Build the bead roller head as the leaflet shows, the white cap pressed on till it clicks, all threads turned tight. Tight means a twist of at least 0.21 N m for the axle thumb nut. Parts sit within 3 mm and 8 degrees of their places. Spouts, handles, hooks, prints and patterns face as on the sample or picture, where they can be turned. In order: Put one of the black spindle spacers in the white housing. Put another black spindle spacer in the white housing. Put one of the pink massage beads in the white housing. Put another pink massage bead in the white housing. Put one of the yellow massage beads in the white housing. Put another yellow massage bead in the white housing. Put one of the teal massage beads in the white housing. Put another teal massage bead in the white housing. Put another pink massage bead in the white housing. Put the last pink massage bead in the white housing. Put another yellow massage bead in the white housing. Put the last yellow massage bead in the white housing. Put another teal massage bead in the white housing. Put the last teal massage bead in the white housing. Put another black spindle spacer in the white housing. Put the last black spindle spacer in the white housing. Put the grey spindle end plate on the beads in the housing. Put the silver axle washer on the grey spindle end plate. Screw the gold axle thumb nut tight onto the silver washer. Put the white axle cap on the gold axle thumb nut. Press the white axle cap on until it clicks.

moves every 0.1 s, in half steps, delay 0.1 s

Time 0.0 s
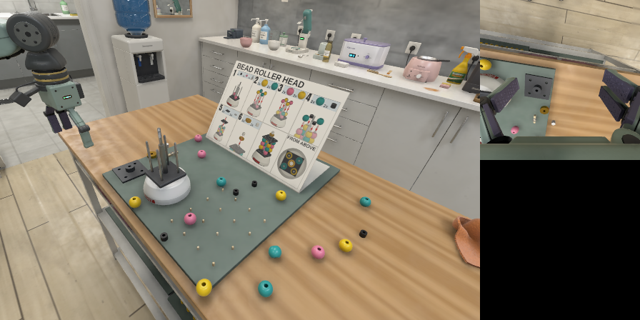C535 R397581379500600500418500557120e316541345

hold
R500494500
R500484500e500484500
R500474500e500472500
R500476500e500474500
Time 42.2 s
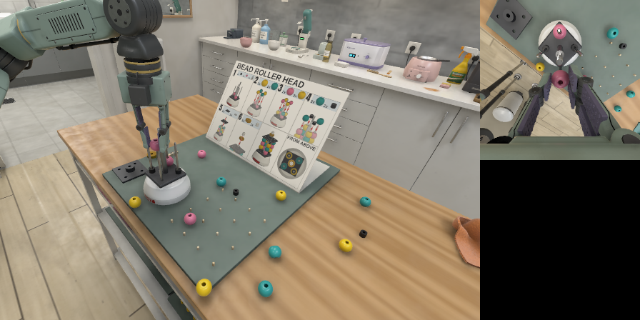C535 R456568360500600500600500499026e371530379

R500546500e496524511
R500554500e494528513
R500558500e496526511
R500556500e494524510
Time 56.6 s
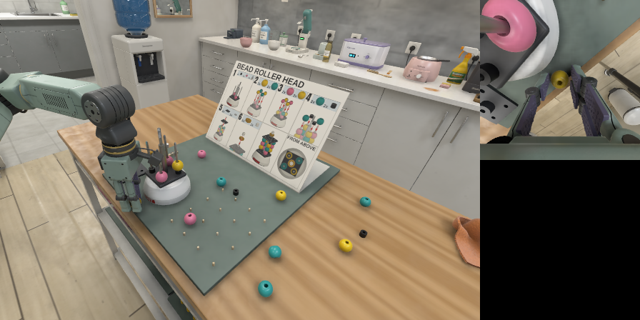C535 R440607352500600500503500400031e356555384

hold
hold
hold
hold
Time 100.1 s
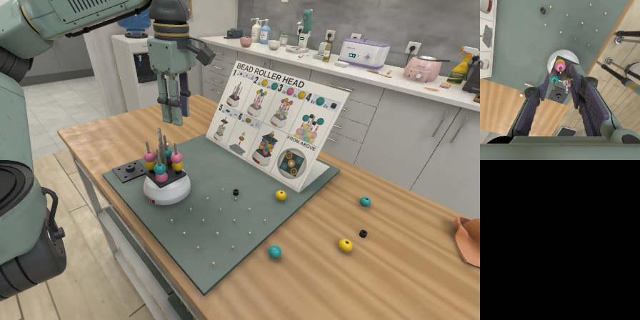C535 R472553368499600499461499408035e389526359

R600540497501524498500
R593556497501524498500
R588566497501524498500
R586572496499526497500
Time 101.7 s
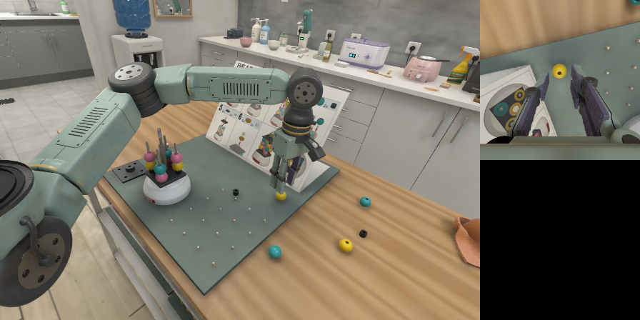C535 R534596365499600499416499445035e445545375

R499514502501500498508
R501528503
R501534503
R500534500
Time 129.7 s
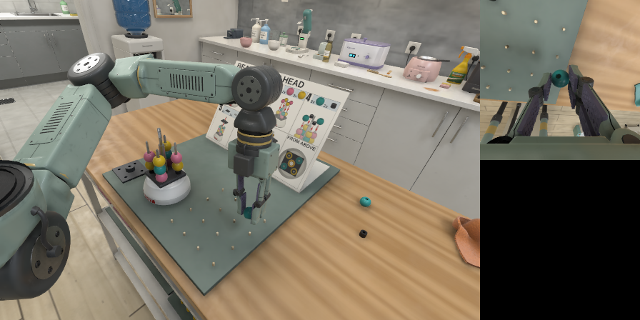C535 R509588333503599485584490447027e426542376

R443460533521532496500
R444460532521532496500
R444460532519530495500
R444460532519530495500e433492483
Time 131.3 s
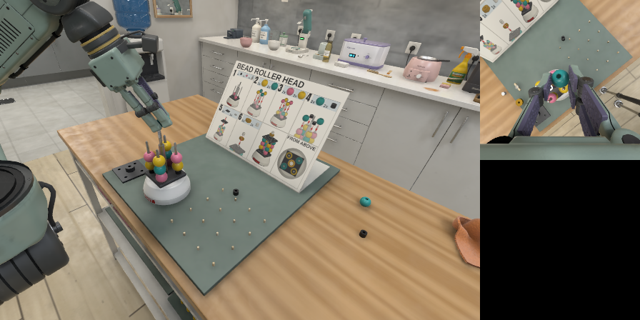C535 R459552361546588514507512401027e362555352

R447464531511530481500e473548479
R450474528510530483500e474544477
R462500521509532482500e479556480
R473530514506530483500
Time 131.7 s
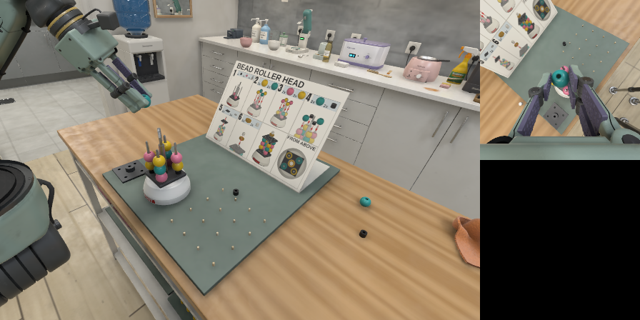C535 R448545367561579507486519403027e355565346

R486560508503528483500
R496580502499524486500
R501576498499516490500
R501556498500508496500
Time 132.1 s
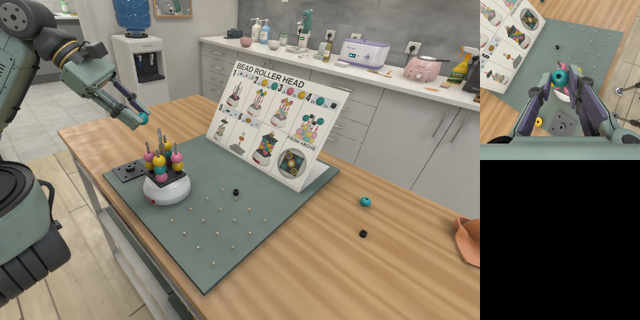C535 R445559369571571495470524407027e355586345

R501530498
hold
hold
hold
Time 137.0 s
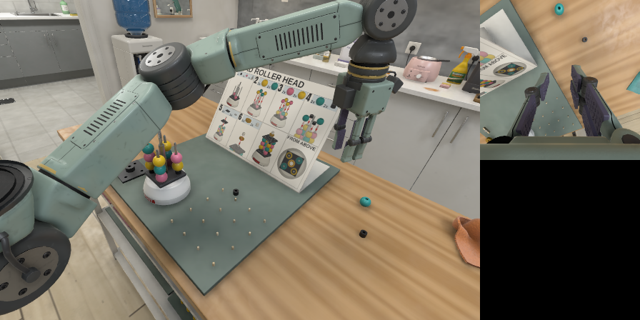C535 R562563354508600503533500406035e473533357

R567576524501488494500
R565584527502488492500
R562586528504490493500
R560586529504490493500
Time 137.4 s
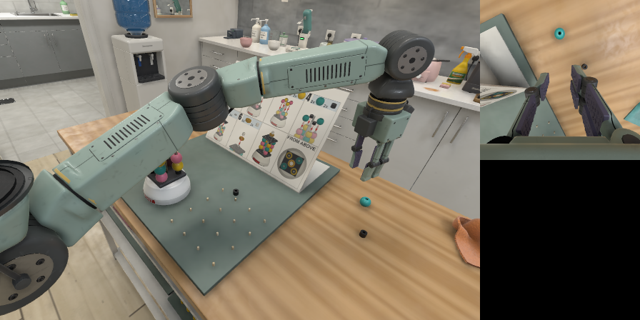C535 R578578358511599506542500409035e484541353

R558582528501490494500
R548570524501490494500
R534552518
R520532514502496497500
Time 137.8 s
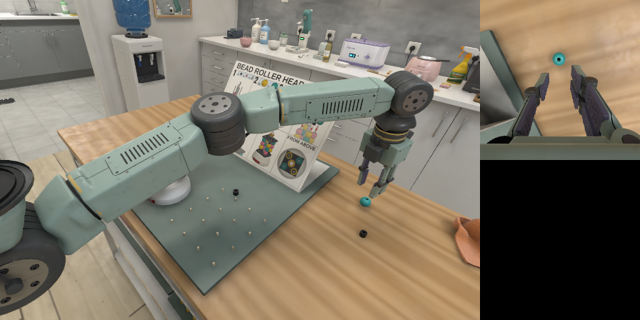C535 R590594363514599508549500413035e494550347

hold
R500506504
R499502502
hold
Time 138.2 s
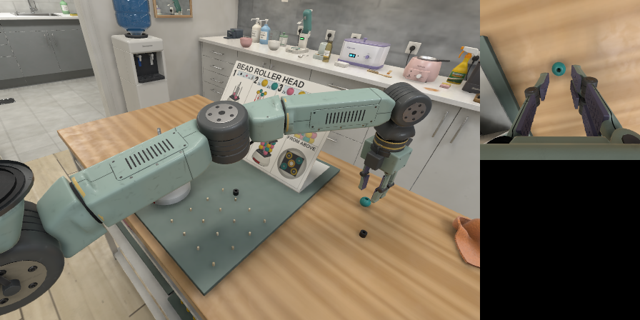C535 R593598364515598509551500414035e495552346

R501508503500500500508
R503524507
R505536508
R506540506
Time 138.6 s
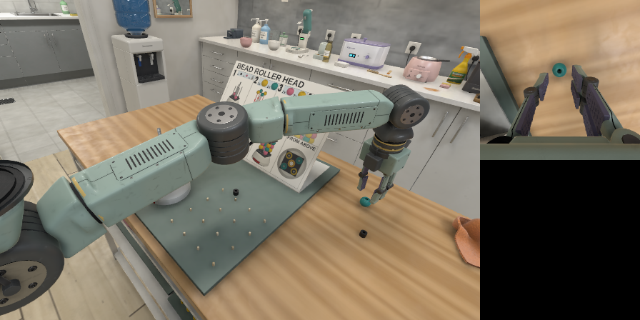C535 R593601365515598509551500414040e495554346

R504534505
R504530505
R503522502
R502512501
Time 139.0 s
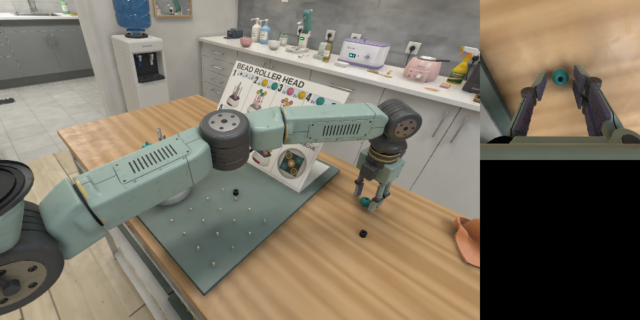C535 R594608366515598509551500414043e496557346

hold
hold
R500500500500500500479
hold
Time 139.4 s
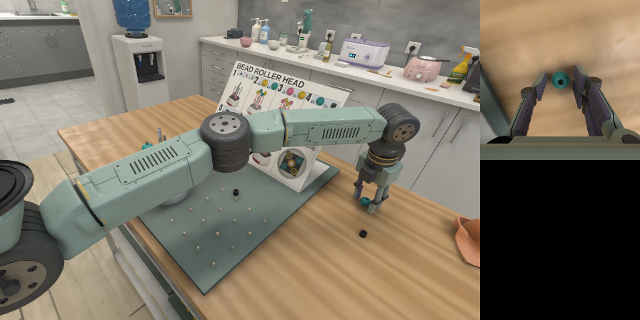C535 R594610366515598509551500414043e496558346

hold
hold
hold
hold
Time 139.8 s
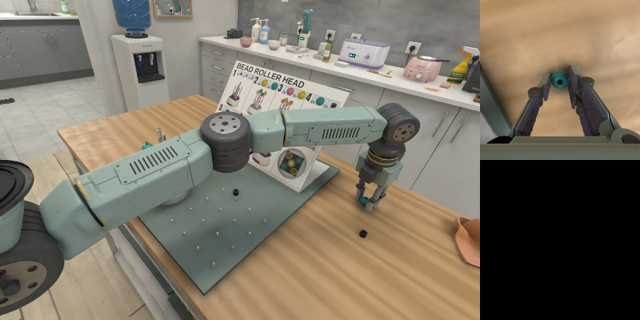C535 R594610366515598509551500414028e496558346

hold
hold
R500496500
R500480500
R497460498
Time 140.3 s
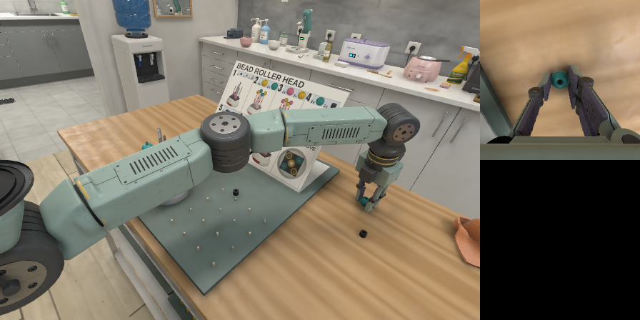C535 R594610366515598509551500414027e496558346

R487444495500502500500
R476436490
R456430483500504500500
R442424477499506502500
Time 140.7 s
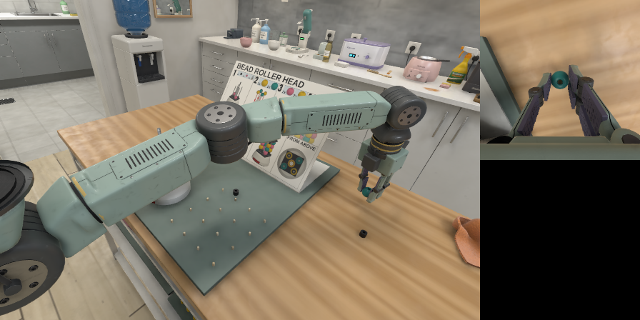C535 R592599365515598509550500414027e494552348

R431420475499506502500
R431422475497506501500
R426426476499506502500
R419430479499506502500
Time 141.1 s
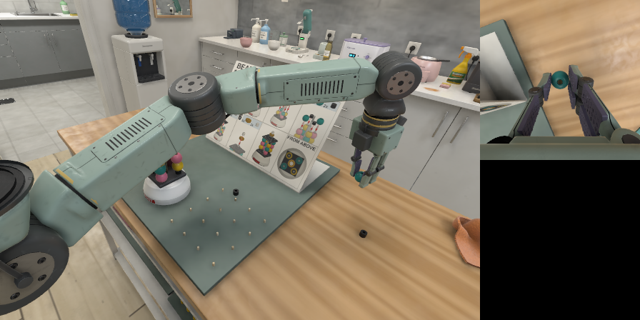C535 R578582360516598509546500411027e480542357

R410438486499506502500
R404446494
R400458500498504503500
R395468507498506503500
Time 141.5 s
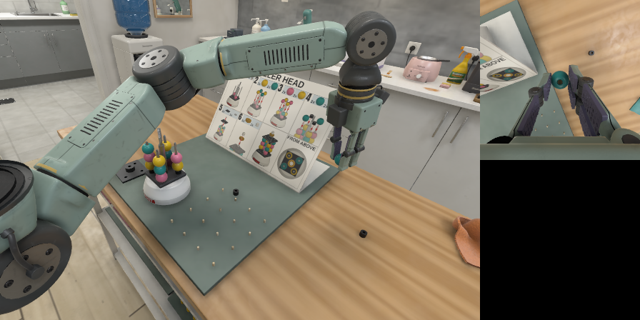C535 R559568357517598509543501410027e463533364

R393476511497506501500e403498530
R389480515497506501500
R392484517499504502500
R392484517499504502500
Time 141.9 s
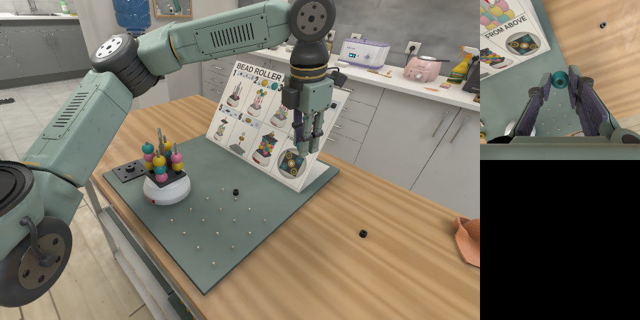C535 R535562359517598508539500408027e441531370

R388484517499504502500
R388484517499504502500
R390488516499504502500
R392492517498504503500
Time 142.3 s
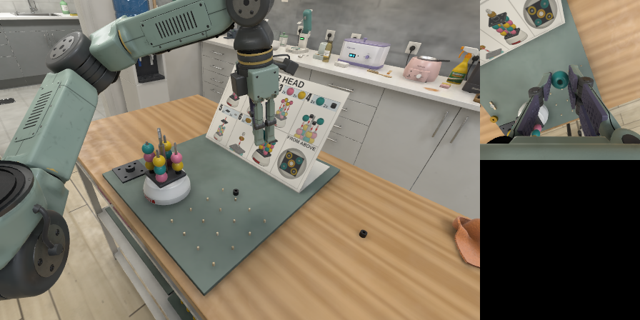C535 R512559362517598508537501407027e418533371

R393494515499504502500e412534496
R397498515499504502500e411532489
R397502515e400512468
R397504515499502502500e396508456
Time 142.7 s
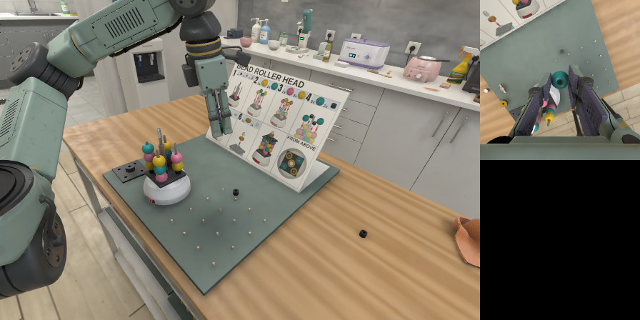C535 R488558365517598507534501406027e398539370

R403508514499504502500e401504448
R413514513e418512453
R441524509e443522471
R473530502e465514481
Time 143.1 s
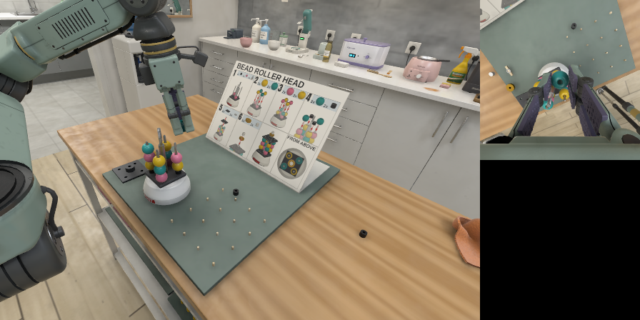C535 R467560368516598507532501405027e377540359

R492520502e482500487
R499506502500500500500e494498494
Re498500499
R500500500
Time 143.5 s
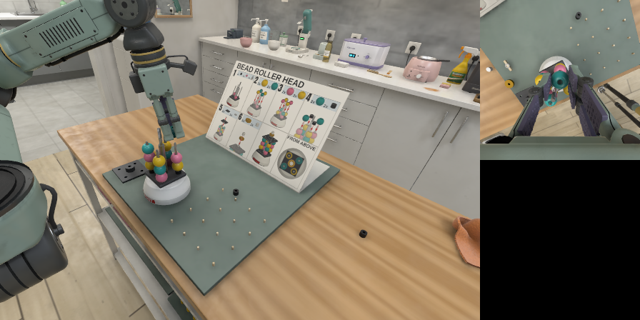C535 R464564369516598506532501405027e373542357

R500502500
R500514500
R500526500
R500528500
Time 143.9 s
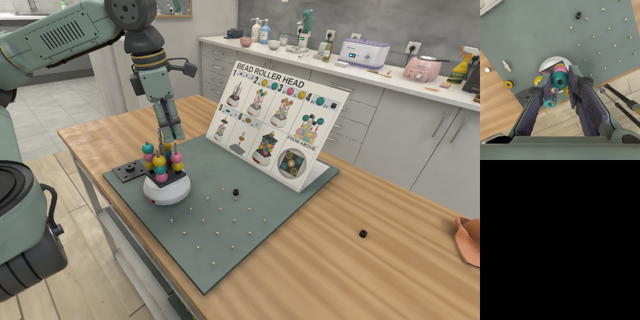C535 R464566369516598506532501405027e372543357

R500526500
R500526500
R500528500
R500528500
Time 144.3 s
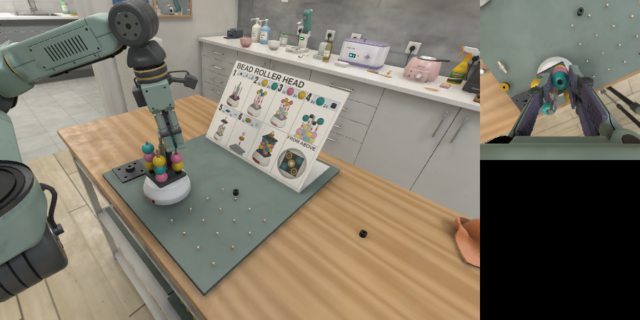C535 R464572369516598506532501405027e371546357

R500526500
R500514500
R500504500
hold
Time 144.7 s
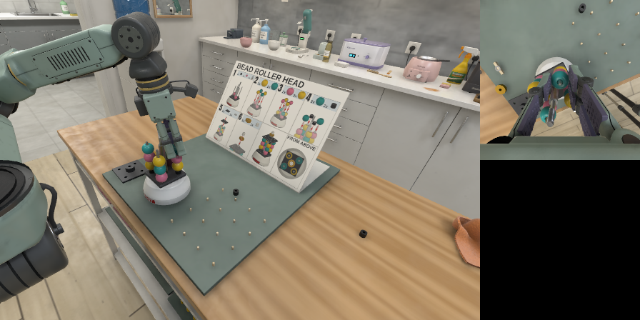C535 R464576369516598506532501405027e370548357

hold
R500500500500500500510
R500500500500500500508
hold
hold
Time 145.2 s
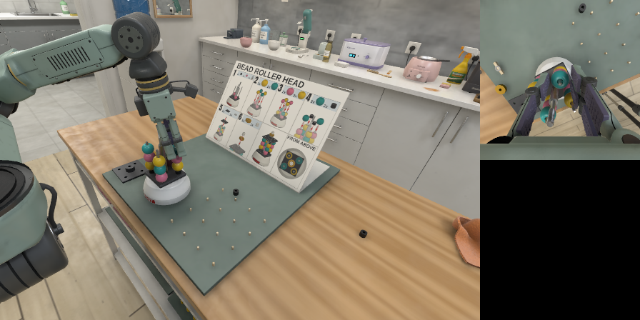C535 R464576369516598506532501405035e370548357

R500490500
R500470500
R511454497499500502500
R527448493497500505500
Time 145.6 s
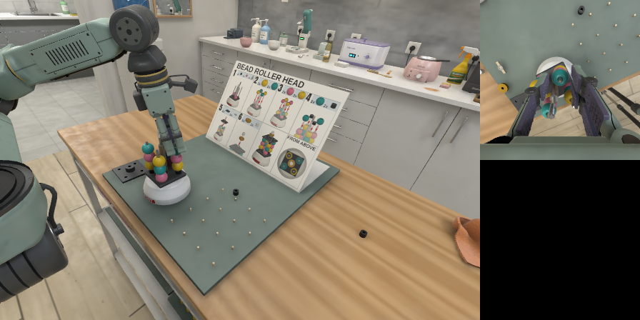C535 R464572369516598506532501405035e370547357

R549450488497500510500
R572452480495500516500
R589460476494500517500
R596472476495500516500
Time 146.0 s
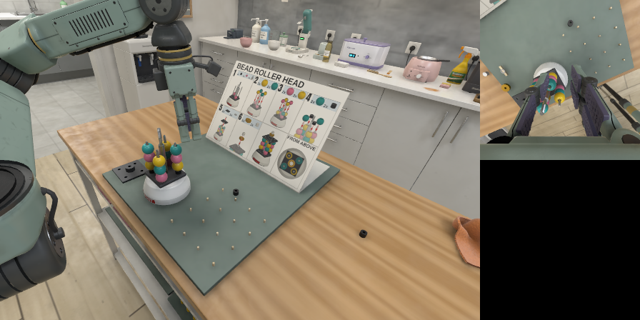C535 R476561365507600503532500405035e384534361

R595490478497500510500e615482534
R594512475499500506500e607504536
R596530476
R593538477e590516521
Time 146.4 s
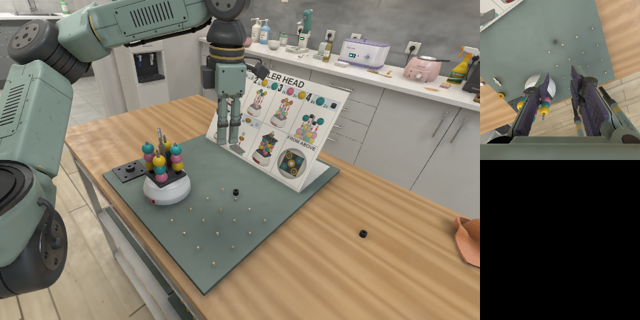C535 R497561360499600500532500405035e409527367

R591540477e590534526
R590544479e587528517
R591544477e583516505
R592542476e584512497
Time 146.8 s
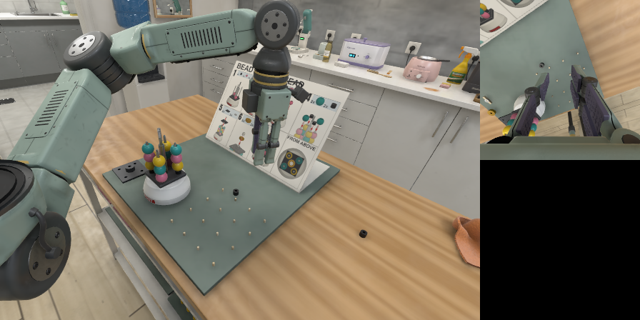C535 R517569355499600500532501405035e430531371

R591542477
R592544478
R591544480
R592544478
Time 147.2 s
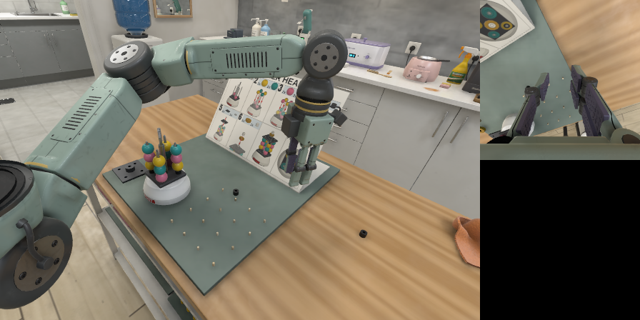C535 R537578350499600500532501405035e449534369

R592544478
R591544480
R591544480
R592544478
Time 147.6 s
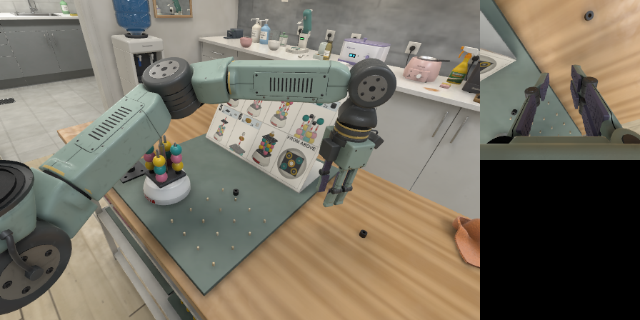C535 R558587345499600500532501405035e468539364

R588542478
R586540481
R575536484
R556528489
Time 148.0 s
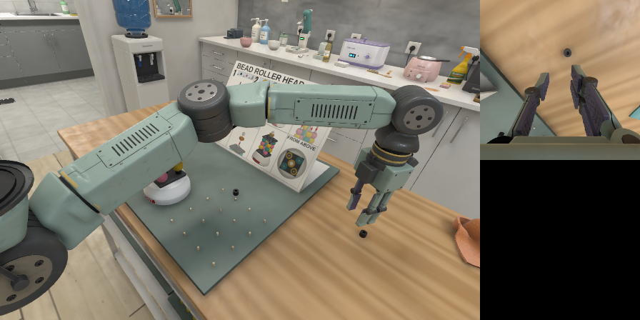C535 R576596340499600500532500405035e486545353

R533518496
R512506500
hold
hold
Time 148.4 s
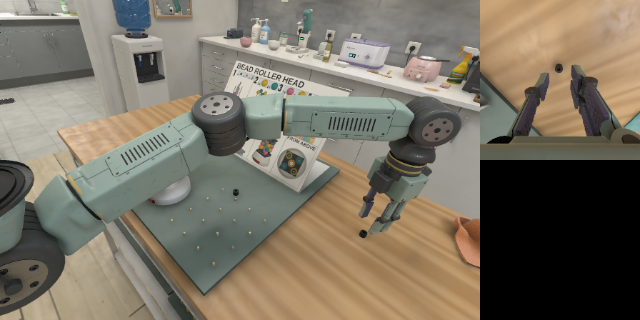C535 R582599339500600500532501405035e493549347

R501518503500500500495
R501534505
R501540505
R500536504
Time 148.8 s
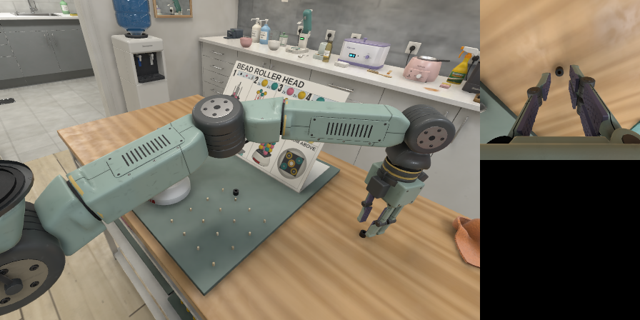C535 R582604339500600500532501405030e493551348

R499536502
R500530500
R500516500
hold
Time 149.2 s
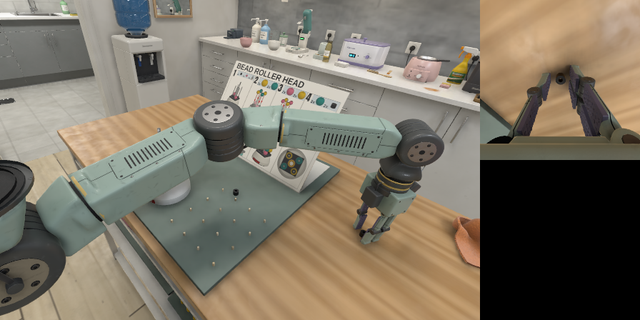C535 R582610340500600501532501405030e493554349

R500500500
hold
R501500498500500500478
hold
R500500500
hold
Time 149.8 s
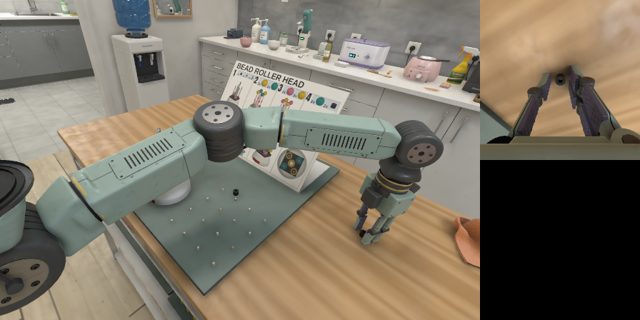C535 R583611339500600501532501405027e493554349

hold
hold
hold
hold
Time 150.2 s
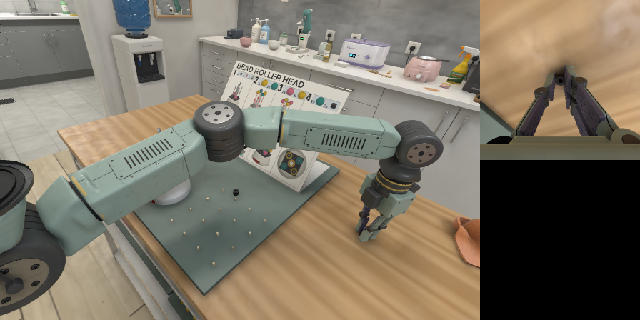C535 R582611340500600501532501405014e493554349

R500498500
R497482501
R490464501
R469454505498498499500
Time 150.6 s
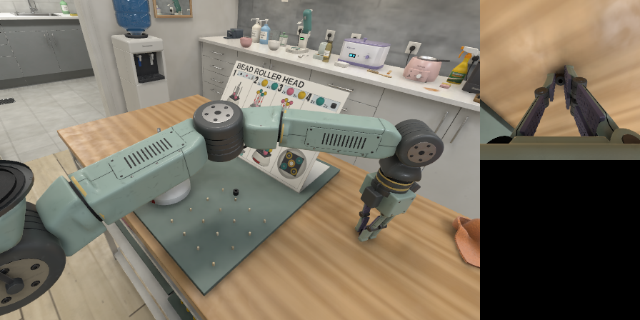C535 R582609340500600501532501405013e493553349

R445452509500496500500
R424452515500492500500
R410452514499492502500
R406456516499492502500
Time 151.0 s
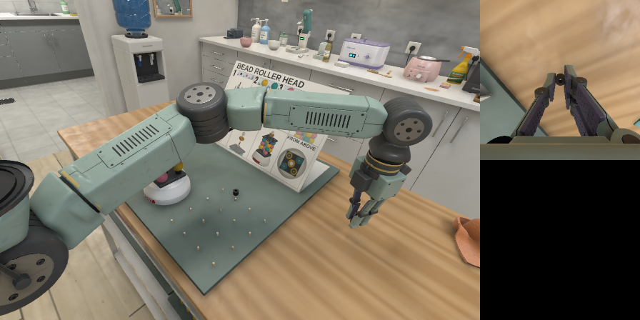C535 R572599341501600501535500406013e482546357

R406456516499492502500
R404454517499490502500
R406456516498492503500
R406456516498492503500
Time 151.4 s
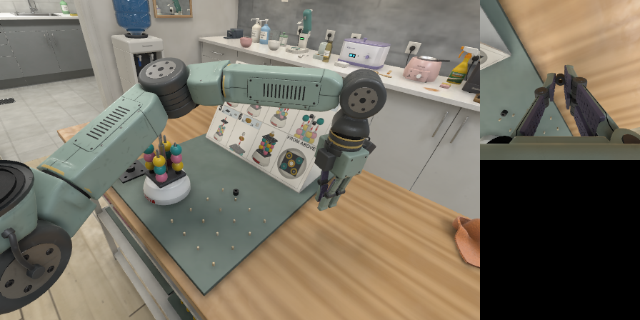C535 R551589345501600501541500409013e463539366

R405456515499492502500
R405456515499492502500e417496522
R405454515499490502500e423514524
R405454518499490502500e419506514
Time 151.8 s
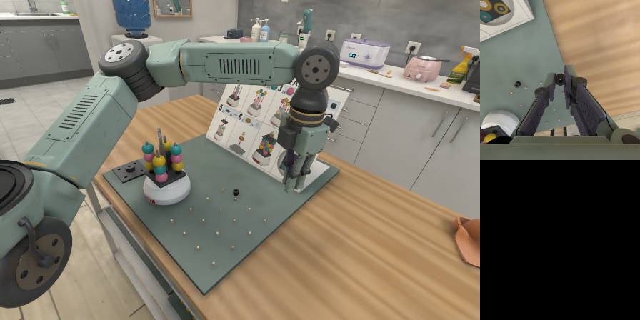C535 R531580348501600501546500411013e444534371

R405456518499492502500e416492503
R405454515499492502500e415488498
R405454515499492502500
R404456517499492502500
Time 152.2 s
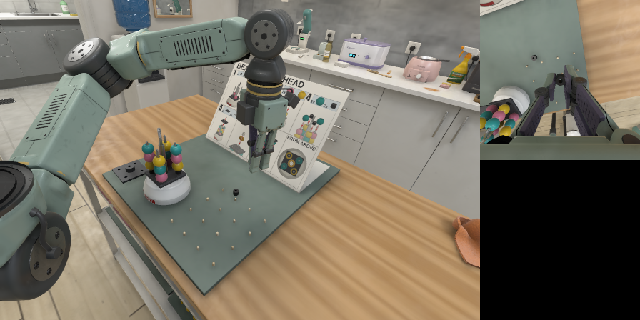C535 R510570351501600501552500415013e425534373

R406456516498492503500e414484481
R404458517499490502500e410486474
R404464517501490503500
R401474518499492502500
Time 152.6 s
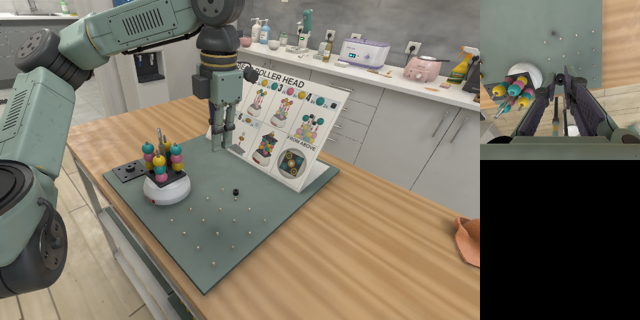C535 R489560355501600500557500418013e406531369

R399484517499492502500
R401492518499492502500e408510459
R406496516499492502500e406490439
R427498512e428494450
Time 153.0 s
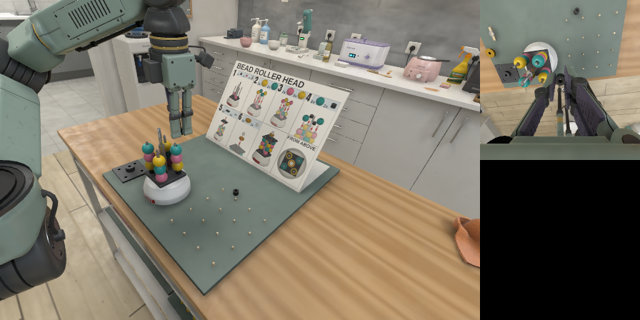C535 R468557358501600500563500422013e386534362

R451500508499496502500
R476502504
R492500502
hold
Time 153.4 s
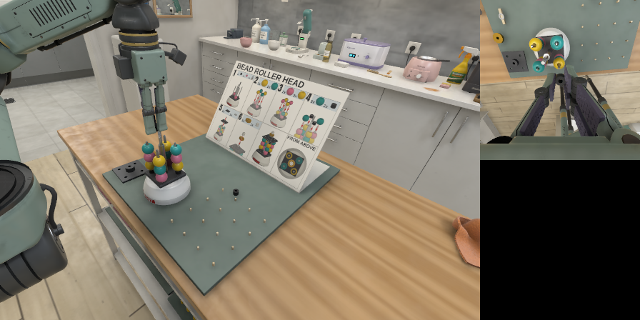C535 R456557360500600500565500424013e375534355

hold
R501522503
R501544503
R501554503e482512491
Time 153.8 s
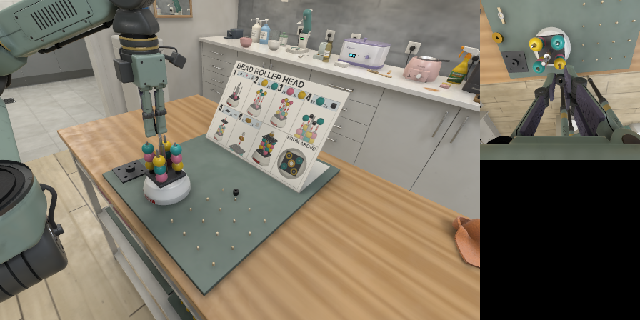C535 R456560360500600500565500424013e375535355

R499552502e477498479
R497540501e481500484
R500530500e489506496
R502528501
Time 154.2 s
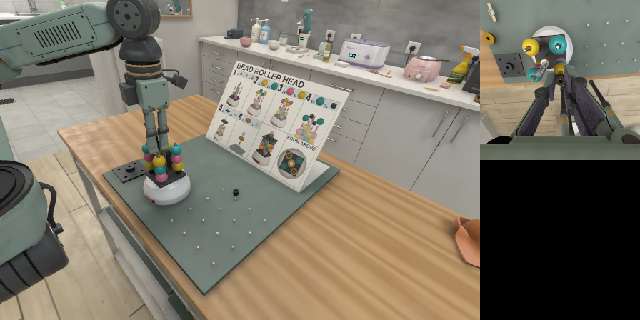C535 R456570361500600500565500424013e371537352

R500526500
R500516500
hold
hold
